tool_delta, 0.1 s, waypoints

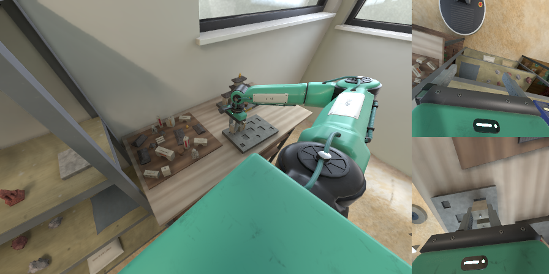R 159 552 572, 0 100 0, -54 0 84, 33. L -383 258 -65, 0 100 0, -75 0 -66, 110. Base. Head -41 48. Camera 1480, 0 75 67, 100 0 0

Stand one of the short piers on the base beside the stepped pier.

R500499502500500500467 L501500500500500500500 B500500500 E501500
